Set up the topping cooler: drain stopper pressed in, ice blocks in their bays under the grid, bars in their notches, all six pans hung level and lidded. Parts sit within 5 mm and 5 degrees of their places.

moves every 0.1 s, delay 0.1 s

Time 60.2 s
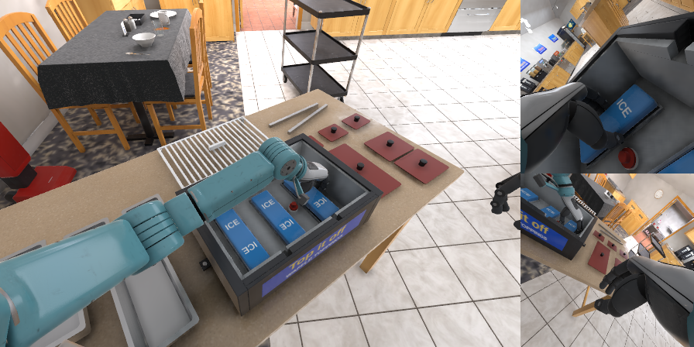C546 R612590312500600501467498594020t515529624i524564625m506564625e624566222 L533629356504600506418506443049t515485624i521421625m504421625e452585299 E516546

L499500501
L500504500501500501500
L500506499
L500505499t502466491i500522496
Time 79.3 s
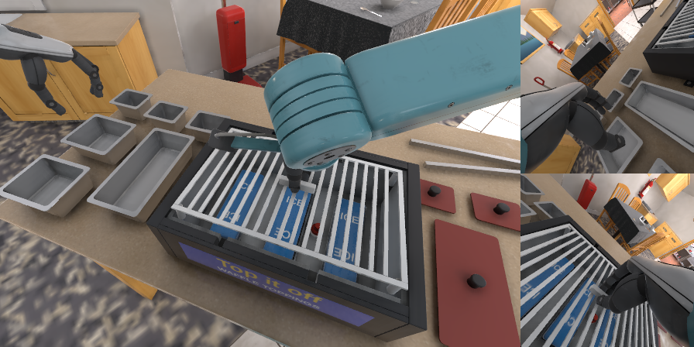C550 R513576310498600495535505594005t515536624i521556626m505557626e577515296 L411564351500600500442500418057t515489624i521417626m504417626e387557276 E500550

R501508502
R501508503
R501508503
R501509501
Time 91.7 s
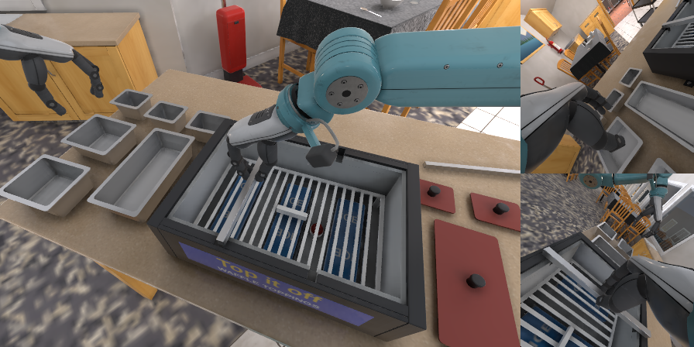C550 R494578317499600498406500535007t515535625i520557626m505557625e588523294 L411564351500600500442500418057t515489624i521417626m504417626e387557277 E500550

R496503501
R497502500
R498501498
R500502498
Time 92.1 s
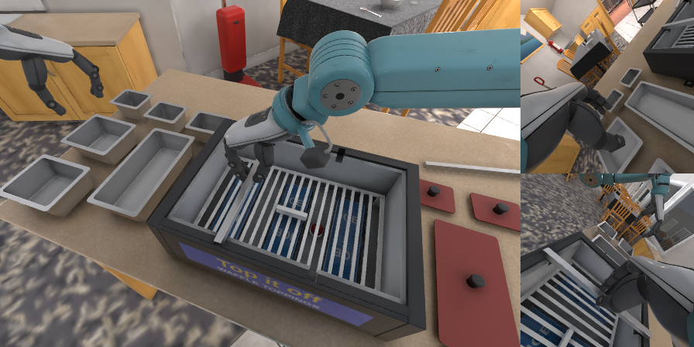C550 R493580317499600498406500535007t515535625i521556626m505557625e587523295 L411564351500600500442500418057t515489624i521417626m504417626e387557277 E500550

R501503498
R502504500
R501505501
R500506501
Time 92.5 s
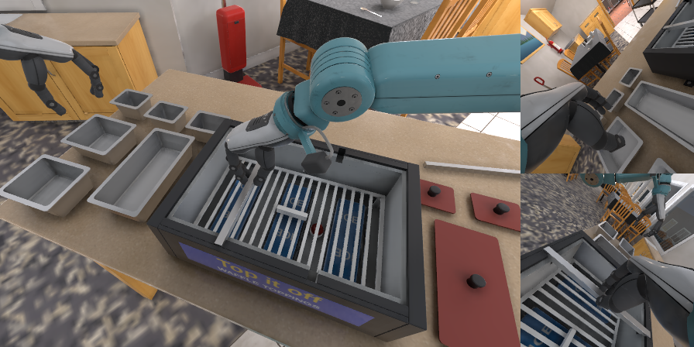C550 R494581317499600498406500535007t515535625i521556626m505557625e588524295 L411564351500600500442500418057t515489624i521417626m504417626e387557276 E500550

R500506500
R500504500
hold
hold
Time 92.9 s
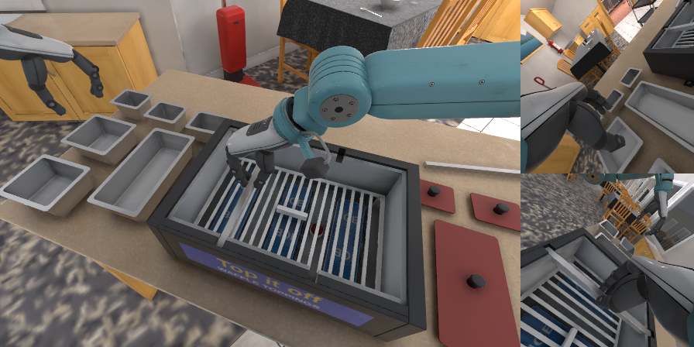C550 R494583317499600498406500535007t515535625i521556626m505557625e587525295 L411564351500600500442500418057t515489624i521417626m504417626e387557276 E500550

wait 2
Rt501510497i500493498m500498499
Rt500499500i500499500m500499500
Ri500501500m500501500
Rt500499500i499501500m500502500
R500499500t500499500i500502500m500503500
R500496500t500498500i500503500m500503500
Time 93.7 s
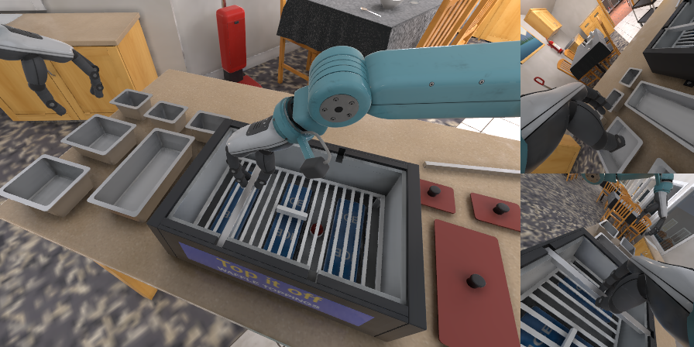C550 R494583317499600498406500535010t515533625i521558626m505558625e587525295 L411564351500600500442500418057t515489624i521417626m504417626e387557276 E500550

R501484500t500492499i500510499m500508500
R503470501e503482496
R513460503t500495499i500507499
R523459505500501500500t500499500i500502500
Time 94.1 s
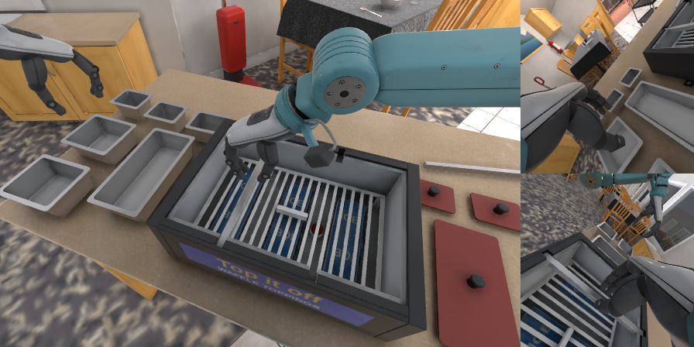C550 R495576317499600498406500535023t515527624i521565626m505565625e588522294 L411564351500600500442500418057t515489624i521417626m504417626e387557276 E500550

R530471506500506500500
R532486506499511500500
R538498508499514499500
R544504510500516499500e531501478
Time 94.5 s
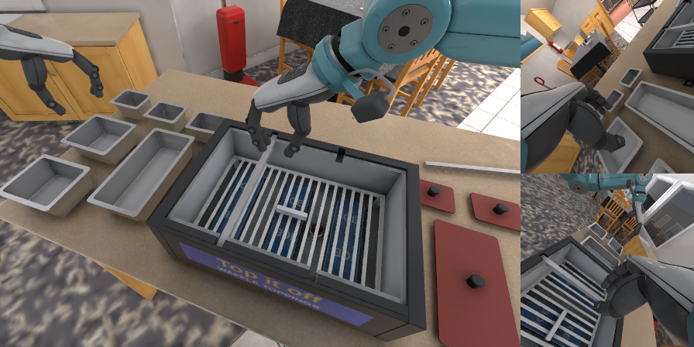C550 R506564319498600498410499543027t515526624i521568626m505567625e598517288 L411564351500600500442500418057t515489624i521417626m504417626e387557276 E500550

R550507511500516500500e533504474
R552509511500515500500e532506472
R553510511500515499500
R553510512500515499500
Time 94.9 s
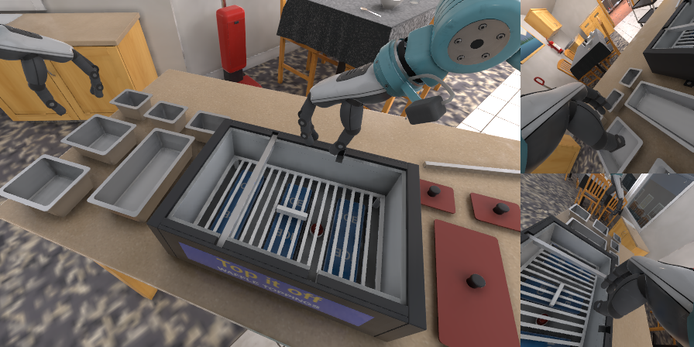C550 R530567324498600498424500565027t515526624i521568626m505567625e615520274 L411564351500600500442500418057t515489624i521417626m504417626e387557276 E500550

R554510512500515499500
R554509512500515499500
R553509512500515499500
R553509511500515499500
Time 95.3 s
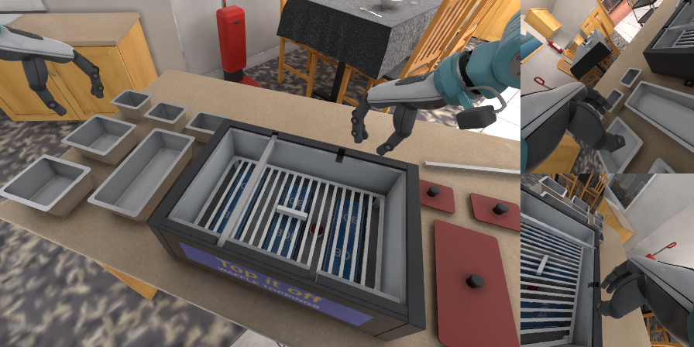C550 R553571330498600499440500580027t515526624i521568626m505567625e624525262 L411564351500600500442500418057t515489624i521417626m504417626e387557276 E500550

R553509511500515499500e513505476
R553509512500515499500
R553509512501515499500
R554509512500515499500
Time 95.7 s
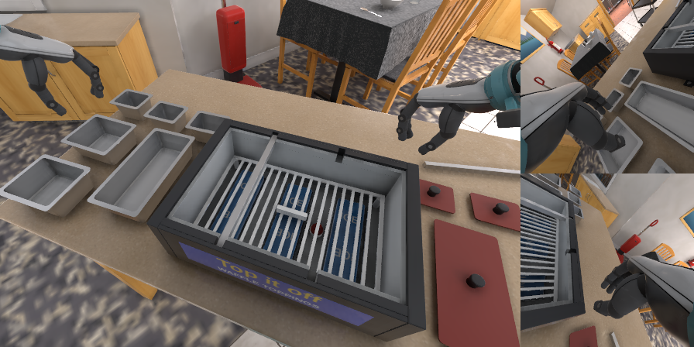C550 R573575334499600499457500590027t515526624i521568626m505567625e628527255 L411564351500600500442500418057t515489624i521417626m504417626e387557277 E500550

R554509511500515500500
R553509512501515500500
R553509512501514499500
R553509512500515499500
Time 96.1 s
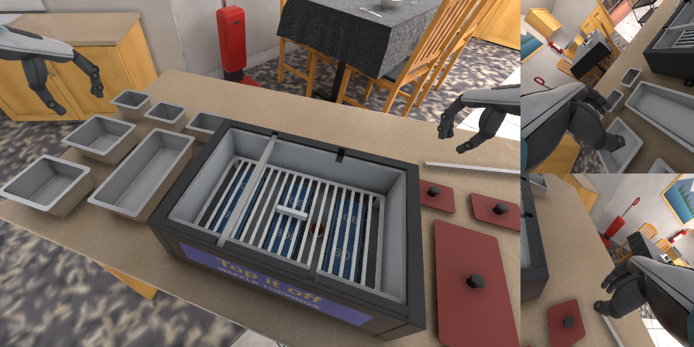C550 R599579340499600500481500598027t515526624i521568626m505567625e630531248 L411564351500600500442500418057t515489624i521417626m504417626e387557276 E500550

R552509511500515499500
R550509511500515499500e500499501
R543512509500516499500e499497503
R535516508501515499500e498501506
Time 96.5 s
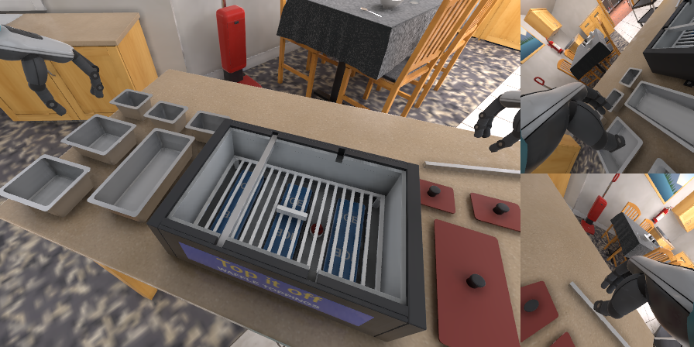C550 R621583344499600499503501600026t515526624i521568626m505567625e630530249 L411563351500600500442500418057t515489624i521417626m504417626e387557277 E500550

R529528507501509499500
R525539505
R516540503
R506532502
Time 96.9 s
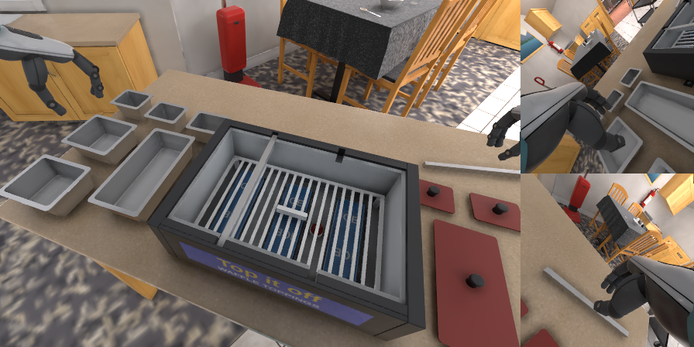C550 R633596347500600500514500599026t515526624i521568626m505567625e629534253 L411564351500600500442500418057t515489624i521417626m504417626e387557276 E500550

R501518500
hold
R499501500
hold
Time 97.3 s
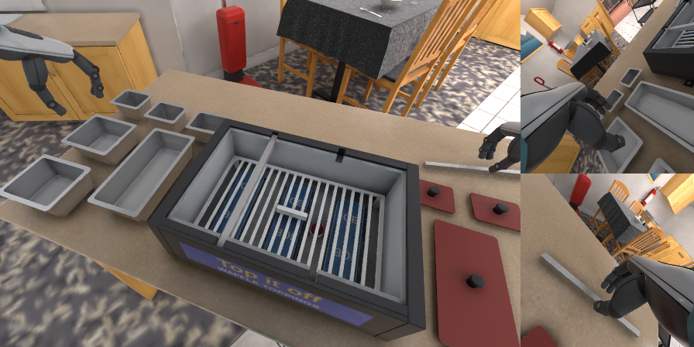C550 R634603347500600500514500599026t515526624i521568626m505567625e629535253 L411564351500600500442500418057t515489624i521417626m504417626e387557276 E500550

hold
hold
R500505500t500506500i500494500m499496500
R500510500
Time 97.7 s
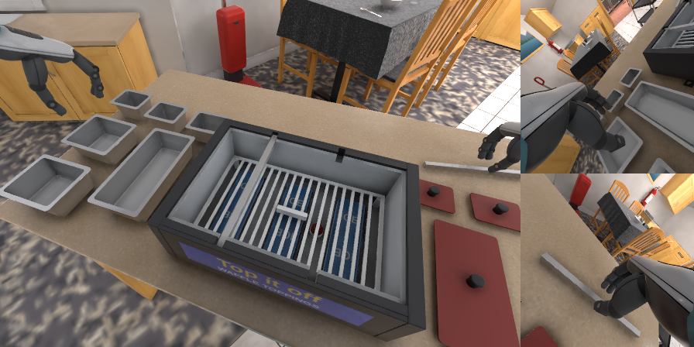C550 R633603347500600500514500599026t515526624i521567626m505567625e629535253 L411564351500600500442500418057t515489624i521417626m504417626e387557276 E500550

R500514500t500506500i500494500m500495500
R500514500t500505500i500494500m500495500
R500509500t500504500i500494500m500495500
Rt500504500i500494500m500495500
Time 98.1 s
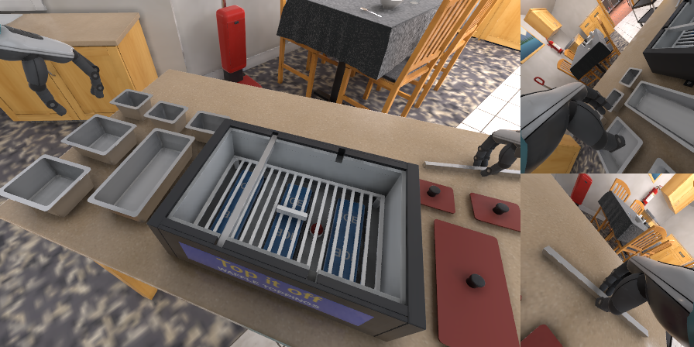C550 R633609347500600500514500599012t515533625i521560626m504561625e628537255 L411564351500600500442500418057t515489624i521417626m504417626e387557276 E500550

Rt500500499i500498499m500495500
Rm500495500
Rt500506498i500494498m500499499
Rt501514496i499491497m500499498
Rt502521494i499487496m501497498
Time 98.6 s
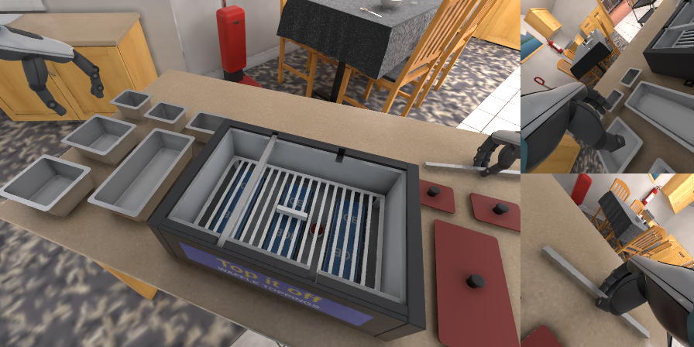C550 R633609347500600500514500599009t515533624i521556625m504557625e628537255 L411564351500600500442500418057t515489624i521417626m504417626e387557276 E500550

Rt502521493m501495497
R500498500t502519494i499486495
R500486500
R500471500
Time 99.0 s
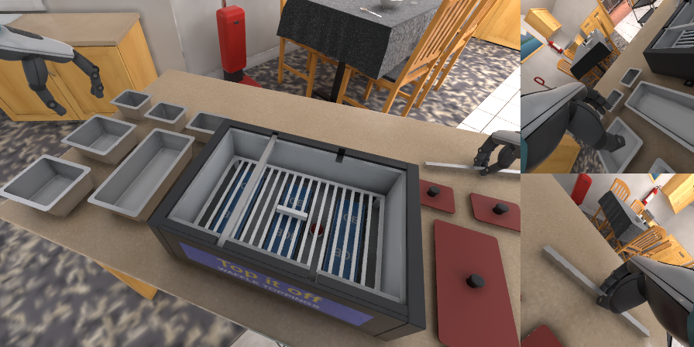C550 R633609347500600500514500599007t515535624i521557626m505558625e628537255 L411564351500600500442500418057t515489624i521417626m504417626e387557276 E500550

R498460499
R495457498
R490458496
R485460494e503488492
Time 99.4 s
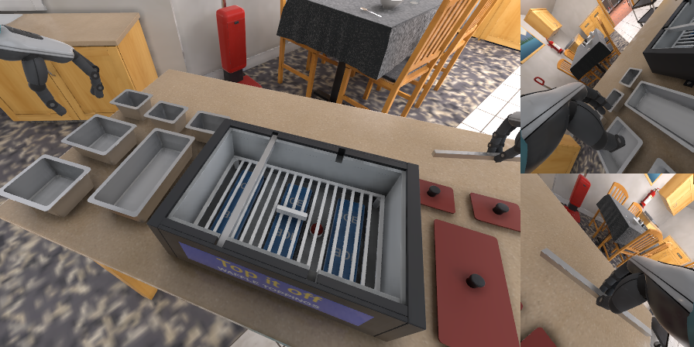C550 R632592346500600500514500599007t515535624i520556626m505558625e630533250 L411564351500600500442500418057t515489624i521417626m504417626e387557276 E500550

R479464491
R474469489499499500500
R474478489499492500500
R476484491500486500500
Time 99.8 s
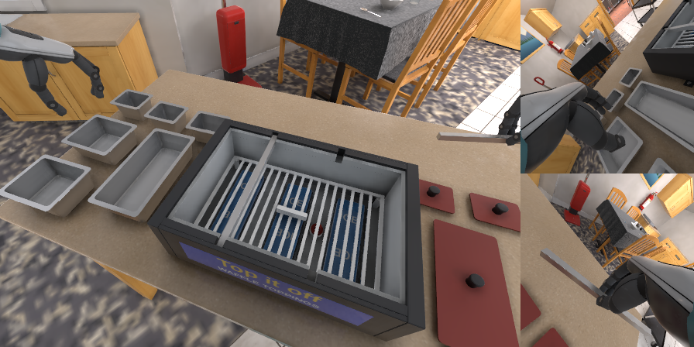C550 R624579343500600500514500599007t515535624i520556626m505558625e631530247 L411564351500600500442500418057t515489624i521417626m504417626e387558277 E500550

R474490490500483501500
R471492488500482501500
R465495486499481500500
R459496484499481500500
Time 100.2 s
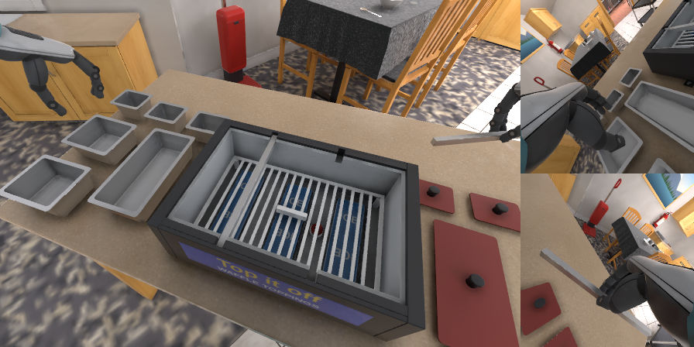C550 R612574338500600500490500600007t515535624i520556626m505558625e632530244 L411564351500600500442500418057t515489624i521417626m504417626e387558276 E500550

R454497482500482500500
R453498480500483501500
R452499480500482501500
R452500480499482500500
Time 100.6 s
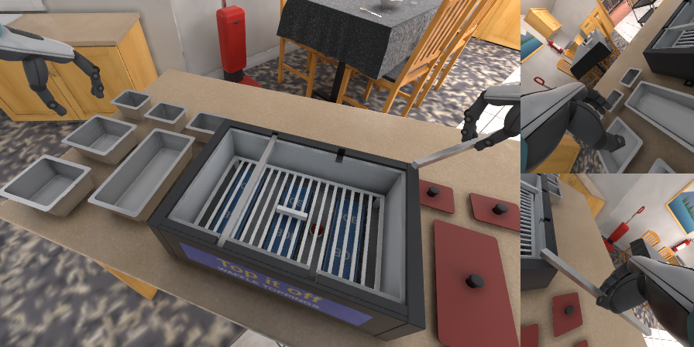C550 R591572330500600500461500592007t515535624i520556626m505558625e632530243 L411564351500600500442500418057t515489624i521417626m504417626e387557277 E500550

R451499481499482500500
R451498481500482501500e497494512
R451499480500482501500t504519493m500495498e497492512
R451499480500482501500e494492517
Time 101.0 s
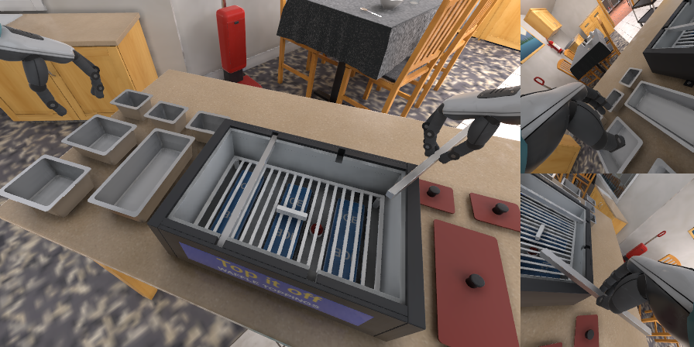C550 R570572321500600500438500578007t515535624i520556626m505558625e630528248 L411564351500600500442500418057t515489624i521417626m504417626e387558277 E500550

R452499480499482500500
R452498481499482500500
R452498480500482500500
R452499480500482501500
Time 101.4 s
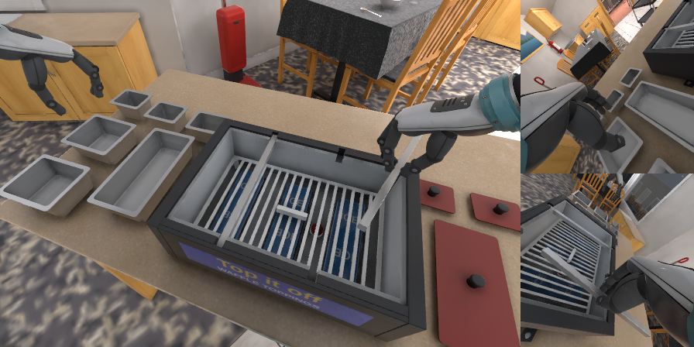C550 R549571312501600500419501559007t515535624i520557626m505558625e626525258 L411564351500600500442500418057t515489624i521417626m504417626e387557276 E500550

R456500482500482501500e483491528
R461501485500483501500
R473507489500489500500
R484513493
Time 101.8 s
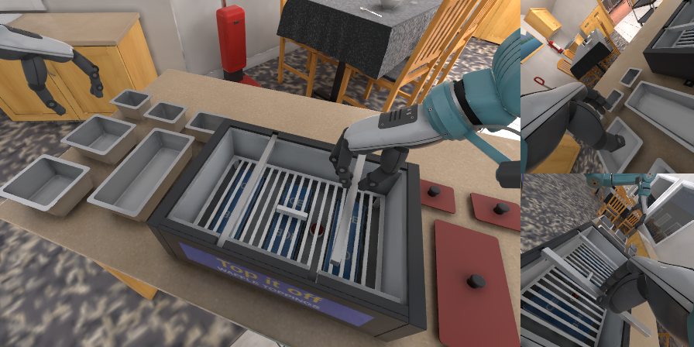C550 R533571306500600500408500539007t515535624i520557626m505558625e620522267 L411564351500600500442500418057t515489624i521417626m504417626e387557276 E500550

R493511497
R498504499500500501500
hold
R500500500
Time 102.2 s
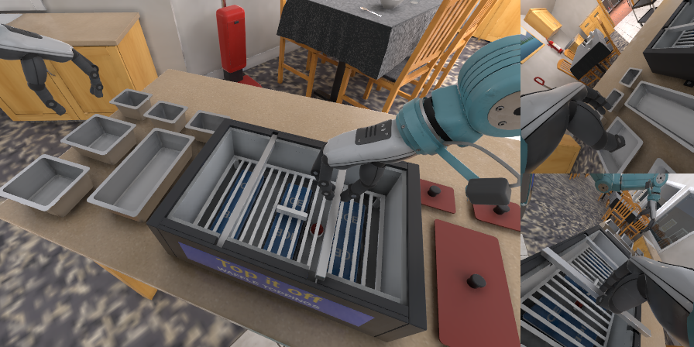C550 R528575304500600500406500535007t515535624i520557626m505558625e618523270 L411564351500600500442500418057t515489624i521417626m504417626e387557276 E500550

hold
hold
hold
R502503500499501500500
R503507501498501501500
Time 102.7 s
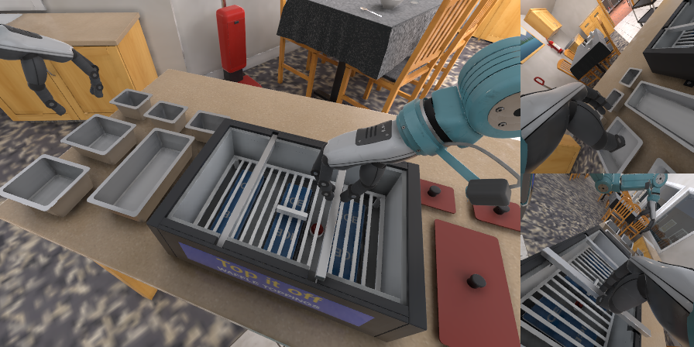C550 R529575304500600500406500535007t515535624i520557626m505558625e618523270 L411564351500600500442500418057t515489624i521417626m504417626e387557276 E500550

R502508501498501501500
R500506501
R498504501
R497502501
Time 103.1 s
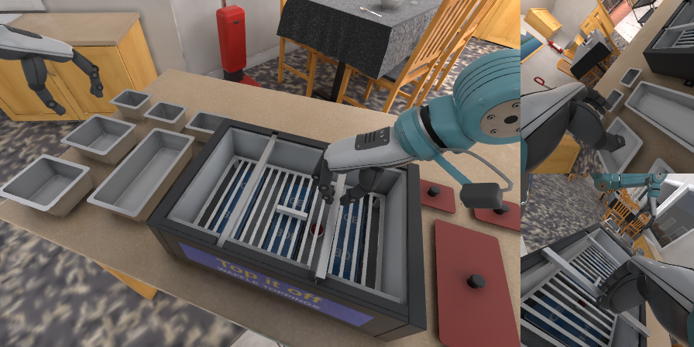C550 R529578304499600498407500536007t515535624i520556626m505558625e619525270 L411564351500600500442500418057t515489624i521417626m504417626e387557276 E500550

R496501501
R495502501
R495502501
R496502501
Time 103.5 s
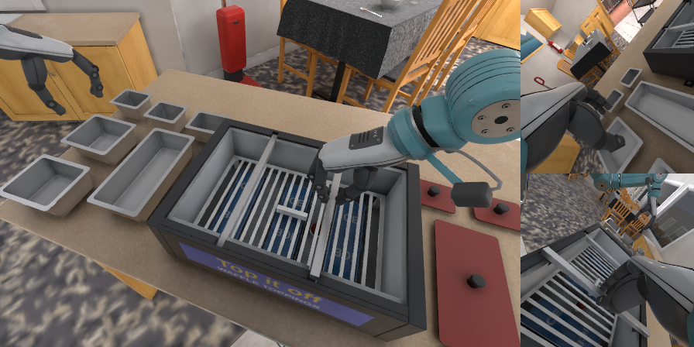C550 R527578305499600498407500536007t515535624i520557626m505558625e617525272 L411564351500600500442500418057t515489624i521417626m504417626e387557276 E500550

R498502500
R499501498
R500502498
R502503499
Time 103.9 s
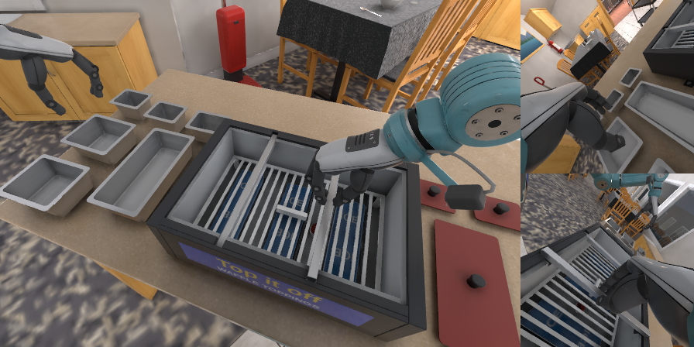C550 R526579304499600498407500536007t515535624i520556626m505557625e617525272 L411564351500600500442500418057t515489624i521417626m504417626e387557276 E500550

R502504500
R501505501
R500506501
R500506500
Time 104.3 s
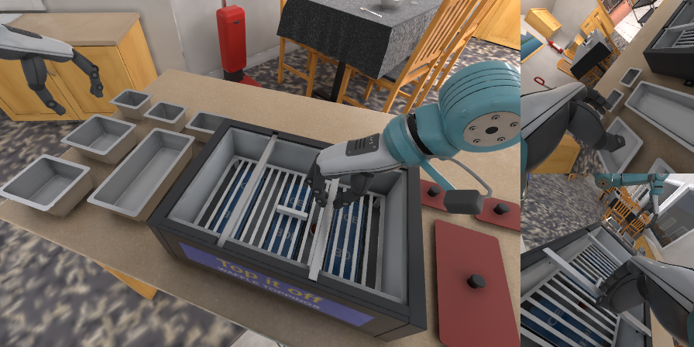C550 R527582304499600498407500536007t515535624i520556626m505558625e617526272 L411564351500600500442500418057t515489624i521417626m504417626e387557276 E500550

R500504500
hold
hold
R500500500
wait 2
Rt501510497i500493497m500498499 L503502499500505501500t500495500i500505500m500506500
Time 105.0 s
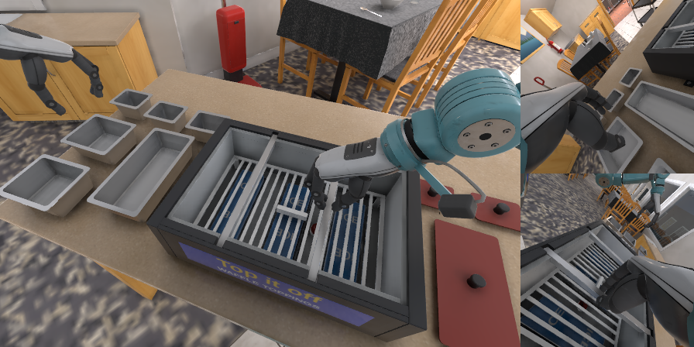C550 R527583304499600498407500536007t515535624i520556626m505558625e617527273 L411564351500600500442500418057t515489624i521417626m504417626e387557276 E500550

R500499500t500501500i500499500m500499500 L506504497500511502500t500489500i500511500m500512500
Rt500499500i500501500m500501500 L508506496499515503500t500489500i500512500m500513500
Rt500498500i500501500m500502500 L509506495499517503500t500489500i500513500m500513500
R500499500t500498500i500502500m500502500 L510506495499519503500t500490500
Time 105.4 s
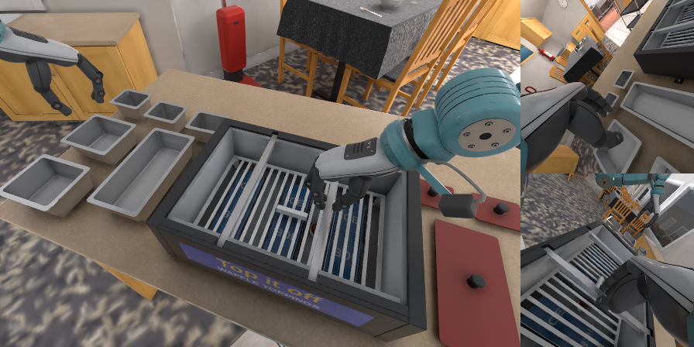C550 R527583304499600498407500536010t515534625i521558626m505558625e617527273 L413565350497600500432498427040t515481625i521427626m504427626e388557277 E500550

R500496500t500498500i500503500m500503500 L510506495499519503500t500490500i500507500m500506500
R501485500t500493499i500510499m500508500 L510506495499518503500t500498499i500504499m500503499
R504473501t500494500m500507500e501486495 L510507494499518503500t501488497i499511497m500507498
R512465505i500506499 L510507494499519503500t500500499i500502500m500501500e502493504
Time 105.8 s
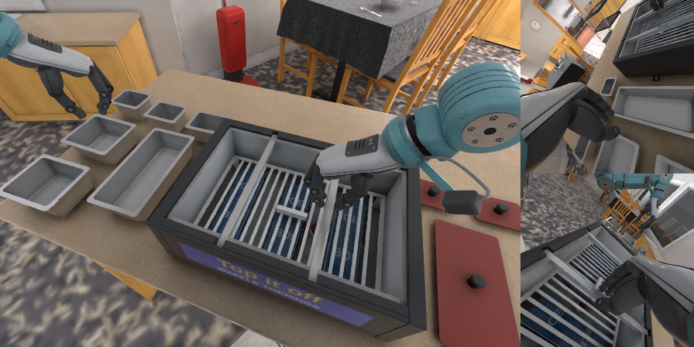C550 R527578305499600498407500536020t515529624i521564626m505564625e618524271 L417568347492600500413493451020t515471624i521437625m504436625e391556280 E500550

R521464510500502500500 L510506495499519503500t501490498i500506499m500503499e500491503
R529473513500507500500 L510506495499518503500t499504501i500496501m500499500e499490503
R533485515500513499500 L510507495499518503500t500498500i500502500m500502500e502493504
R539493518500515499500 L509506495499518503500t499504502i500496501m500499501e504494505
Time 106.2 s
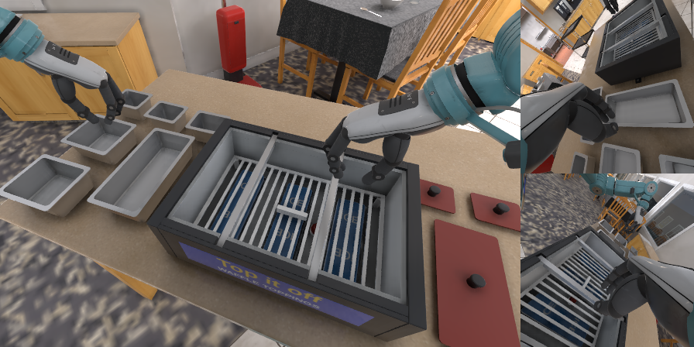C550 R537565309499600498410500543027t515526625i521568625m504567625e622521264 L421571345487599501403488477011t516466623i521441625m504439625e391553282 E500550

R544498520500515499500 L509506495499518503500t500502501e502491504
R547499521500514500500 L508506495499518503500e500488504
R546499521501513500500 L507506496499518503500e503490505
R546499521501514499500 L507507496499518503500e504491505
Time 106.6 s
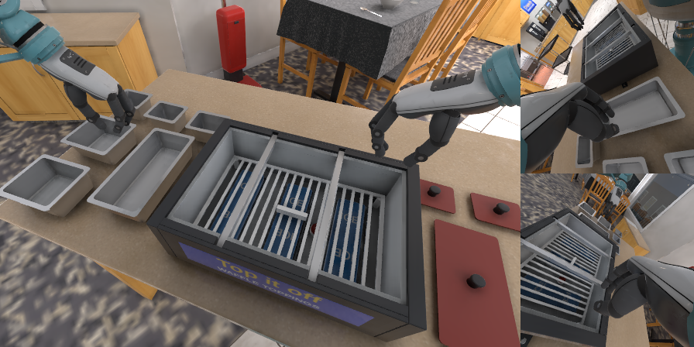C550 R556564318499600498421500561027t515526625i521568625m504567625e628524254 L425574343484599504401483504015t515468624i521438625m504438625e392548284 E500550

R547499521501514499500 L507507496500519503500e504491505
R547498521500514499500 L505506497499518503500e505490505
R545499520500513499500 L505508497499517503500e506493506
R536499517501510499500 L508518495499514503500
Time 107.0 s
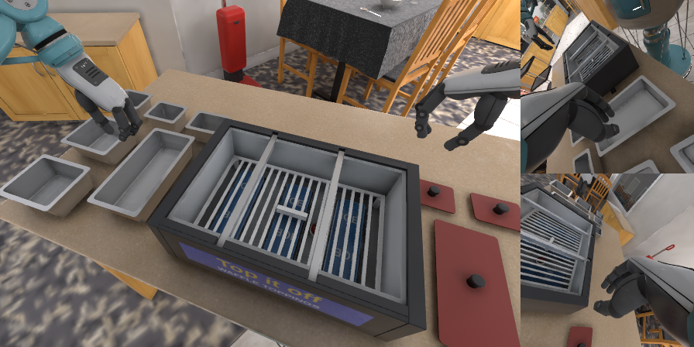C550 R576564327499600499435500576027t515526625i521568625m504567625e630526249 L427577342481598508407479531016t515468624i521438625m504438625e394545286 E500550

R526500512501508499500 L511528494500509502500
R514499507 L509532495500504500500
R505500503 L504529497
L501518499500500500500
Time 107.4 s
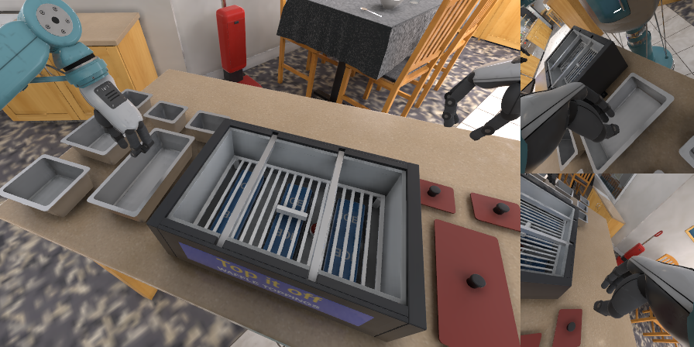C550 R585563331500600500442500582027t515526625i521568625m504567625e630527248 L431588340480597510412478542016t515468624i521438625m504438625e395551285 E500550

R500500500 L500507500
hold
hold
hold
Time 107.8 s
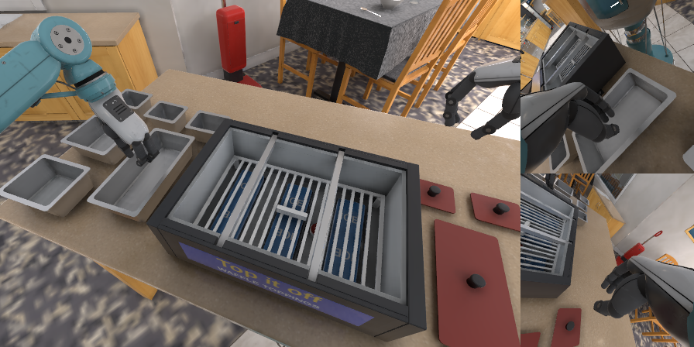C550 R586563331500600500442500582027t515526625i521568625m504567625e630526248 L431591340480597510412477542016t515468624i521438625m504438625e395552285 E500550

L500505500
L500510501
L500515501
L500517500
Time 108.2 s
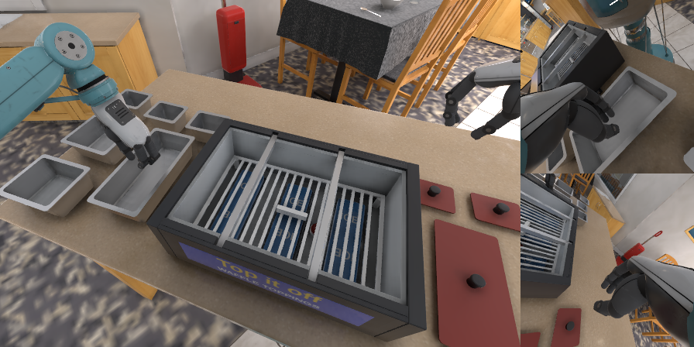C550 R586563331500600500442500582027t515526625i521568625m504567625e630526248 L431595340480597510412477542016t515468624i521438625m504438625e395553285 E500550

L500519500
L500520500
L500519500
L500517500
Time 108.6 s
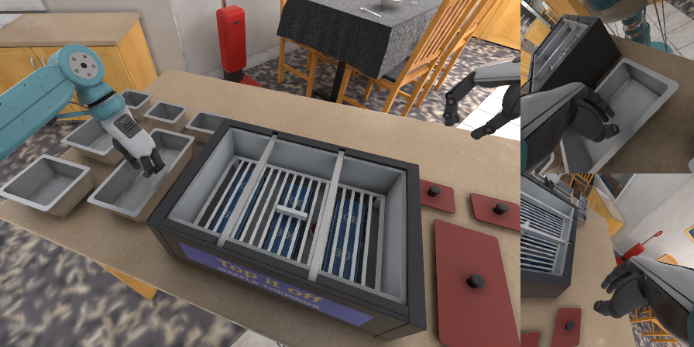C550 R586563331500600500442500582027t515526625i521568625m504567625e630526248 L431603340480597510412477542016t515468624i521438625m504438625e396556284 E500550

L500510500
hold
L500501500
hold
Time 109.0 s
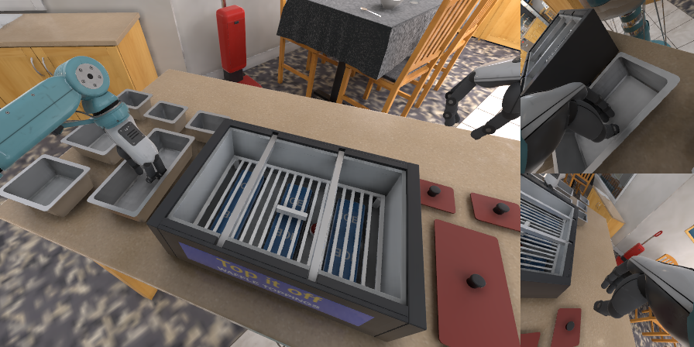C550 R586563331500600500442500582027t515526625i521568625m504567625e630527248 L431606340480597510412477542016t515468624i521438625m504438625e396558284 E500550

Lt500503500i500498500m500497500
Lt500508500i500492500m500492500
Lt500513500i500487500m500487500
L500501500t500517500i500483500m500483500
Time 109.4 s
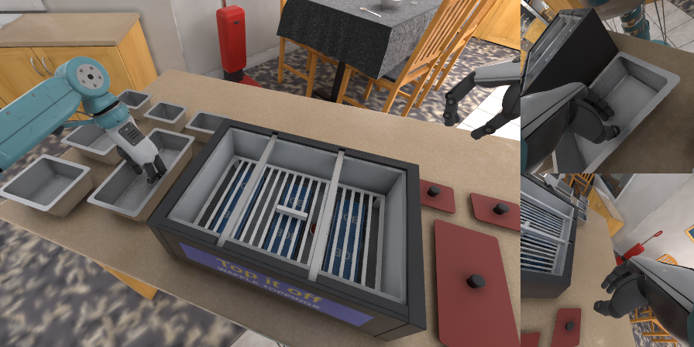C550 R586563331500600500442500582027t515526625i521568625m504567625e630526248 L431606340480597510412477542028t515474624i521431626m504432625e396558284 E500550

Lt500521500i500482500m500484500
Lt500532500i500482500m500473500
Lt500540498i500486500m501469499
Lt501545496i500485499m501466498
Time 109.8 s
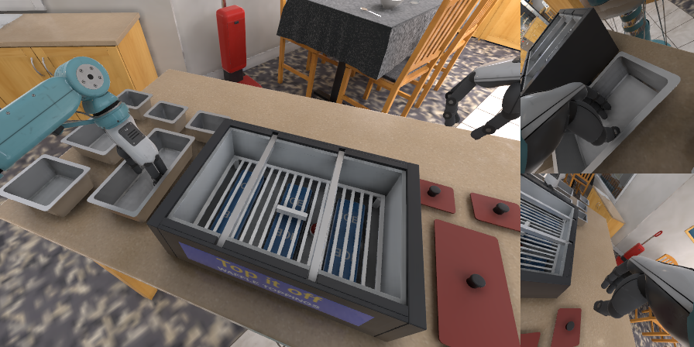C550 R586563331500600500442500582027t515526625i521568625m504567625e630527248 L431606340479597510412477541035t515472625i521417626m504428626e396558284 E500550

Lt502551493i500484499m500464496
Lt501556490i500483498m500461494
Lt500559488i500481498m499458493
Lt501558487i500480497m499457492
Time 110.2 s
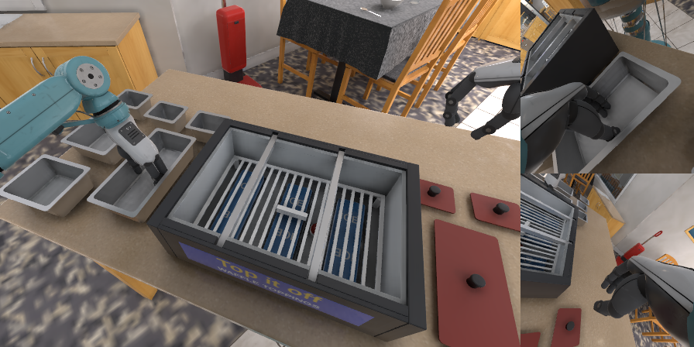C550 R586563331500600500442500582027t515526625i521568625m504567625e630527248 L431606340479597509412477541039t514472627i521413626m505425627e396558284 E500550

Lt502558488i500480497
Lt504558488m498459491
Lt506557488
Lt511557488i500502500
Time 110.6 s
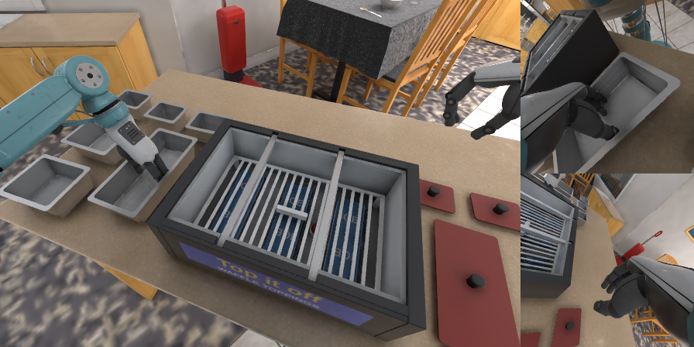C550 R586563331500600500442500582027t515526625i521568625m504567625e630527248 L431606340480598509412478541048t513472627i521395624m505422627e396558284 E500550

Lt510556489i500504501m497460491
L500502500500501501500t506554489i500506501
Lt506553490i500506501m496461490
Lt505552490i500508501
